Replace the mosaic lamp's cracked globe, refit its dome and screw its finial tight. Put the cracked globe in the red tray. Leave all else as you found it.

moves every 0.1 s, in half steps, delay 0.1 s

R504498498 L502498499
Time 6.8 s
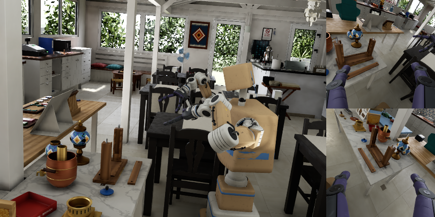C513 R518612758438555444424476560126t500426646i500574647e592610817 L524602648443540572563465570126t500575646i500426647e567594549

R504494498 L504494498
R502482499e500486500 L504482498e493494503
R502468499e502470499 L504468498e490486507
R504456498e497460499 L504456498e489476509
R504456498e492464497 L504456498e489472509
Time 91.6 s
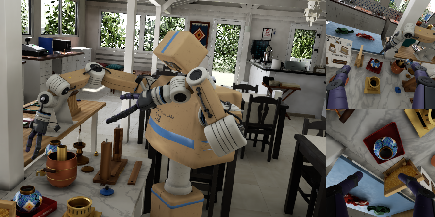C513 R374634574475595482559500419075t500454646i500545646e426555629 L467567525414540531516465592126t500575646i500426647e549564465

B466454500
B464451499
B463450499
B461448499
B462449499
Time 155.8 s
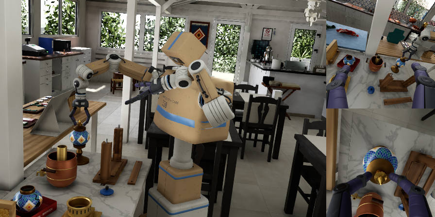C513 R390639711500600500598500521035t500474646i500525646e431550742 L474567594414540531517465592126t500575646i500426647e556565534

R502496501500392500500
R502498501500392500500e498504495
R503496499500390500500
R504498500500388500500e499504497
R504496500499388502500
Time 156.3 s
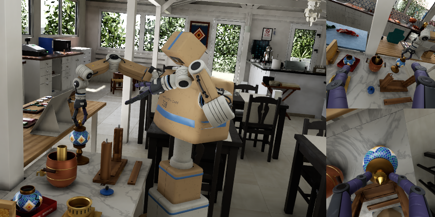C513 R390639711501600501534499594035t500474646i500525646e430550741 L474567594414540531517465592126t500575646i500426647e556565534

R504498502500390500500e498502495
R502496501500390500500
R502498501500390500500
R502496501500414500500
R504496500500458500500
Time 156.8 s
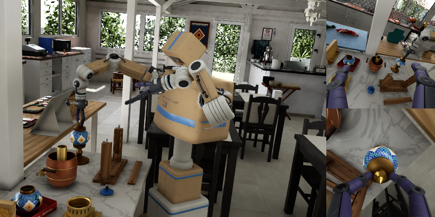C513 R390639711500600501438500578035t500474646i500525646e431549741 L474567594414540531517465592126t500575646i500426647e556565534

R504496500500488500500
hold
R502498501
Rt500505500i500496500
hold
Rt500505500i500496500
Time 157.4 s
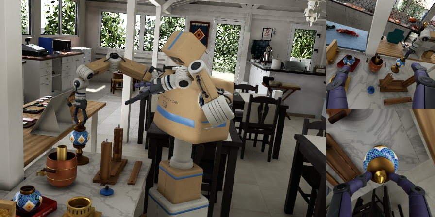C513 R390639711500600501424500565033t500475646i500525646e431548741 L474567594414540531517465592126t500575646i500426647e556565534

Rt500505500i500496500
Rt500505500i500496500
Rt500500499i500496500
Rt500501500i500499500
Rt500518493i500476490
Rt500534482i500457472
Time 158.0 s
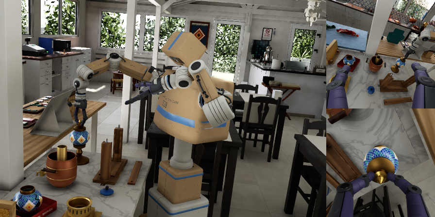C513 R390639711500600501424500565023t500480646i500519647e431548741 L474567594414540531517465592126t500575646i500426647e556565534

Rt500543471i500447455
Rt500541471
Rt500541472i500447456
R501498503
hold
R501498503500524500500
R501498503500568500500
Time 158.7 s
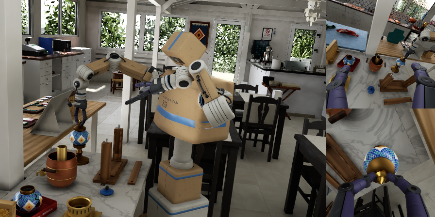C513 R390640710500600501424500565017t500483645i500517645e431549741 L474567594414540531517465592126t500575646i500426647e556565534

R501498503500600500500
R501498503500610500500
R501498503500614500500
R501498503500612500500
R501498503500614500500
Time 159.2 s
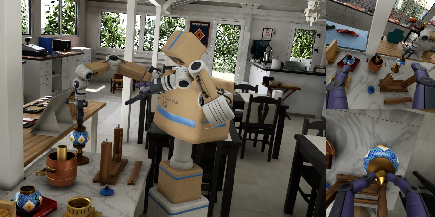C513 R390640710501600500506500600017t500483645i500517645e430552742 L474567594414540531517465592126t500575646i500426647e556565534

R503498504500614500500
R503498504500612500500e499502497
R503498504500612500500
R503498504500614500500e498500495
R503498504500614500500
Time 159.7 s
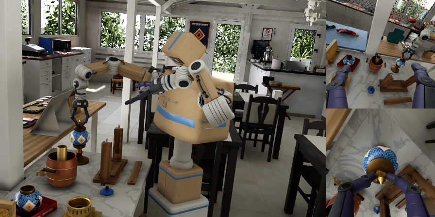C513 R390640710501600499589500545017t500483645i500517645e430555743 L474567594414540531517465592126t500575646i500426647e556565534

R503498504500610500500e498500495
R503498504500610500500
R504498502500612500500e499498493
R503498504500614500500
R504498502500610500500e498502495
